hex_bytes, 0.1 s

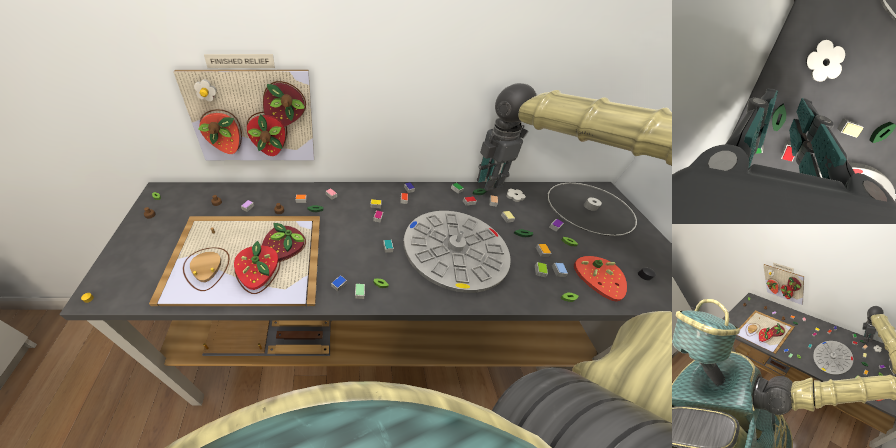R 450 561 721, 11 99 2, 22 -1 -98, 29. Base. Head -22 46. Camera 610, 0 72 69, 100 0 0

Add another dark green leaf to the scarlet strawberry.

80B7F8835800800800BD0800800800800800
